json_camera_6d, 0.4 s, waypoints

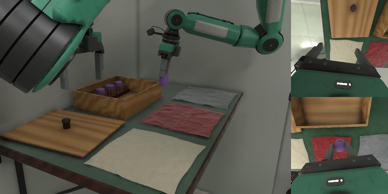R 73 -98 1019, -17 92 36, 34 -29 90, 37. L -165 -46 672, -1 95 31, 56 -25 79, 110. Base. Camera 371, 1 -95 -31
{"right": {"position": [0.073, -0.098, 1.019], "rotation": [-0.924, -0.275, 0.266, 0.343, -0.285, 0.895], "gripper": 0.037}, "left": {"position": [-0.165, -0.046, 0.672], "rotation": [-0.828, -0.177, 0.532, 0.561, -0.251, 0.789], "gripper": 0.110}, "base": [0.000, 0.000, 0.000]}

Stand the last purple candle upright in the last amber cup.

{"right": {"position": [-0.081, -0.101, 1.019], "rotation": [-0.982, -0.188, -0.018, 0.040, -0.302, 0.952], "gripper": 0.035}, "left": {"position": [-0.165, -0.046, 0.672], "rotation": [-0.828, -0.178, 0.532, 0.561, -0.252, 0.789], "gripper": 0.110}, "base": [0.000, 0.000, 0.000]}
